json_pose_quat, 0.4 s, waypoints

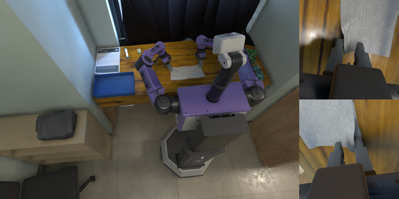R 562 -137 22, -35 -7 -93, 94 0 -35, 24. L 554 119 26, -32 -42 -85, -94 0 35, 24. Base. Camera -342 318 1179, 47 0 -88, -8 -100 -4
{"right": {"position": [0.562, -0.137, 0.022], "rotation": [0.102, -0.692, -0.698, 0.153], "gripper": 0.024}, "left": {"position": [0.554, 0.119, 0.026], "rotation": [0.275, 0.705, -0.653, 0.028], "gripper": 0.024}, "base": [0.000, 0.000, 0.000]}

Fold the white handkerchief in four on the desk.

{"right": {"position": [0.583, -0.142, 0.040], "rotation": [0.034, -0.703, -0.704, 0.087], "gripper": 0.030}, "left": {"position": [0.575, 0.125, 0.044], "rotation": [0.211, 0.700, -0.676, 0.093], "gripper": 0.030}}
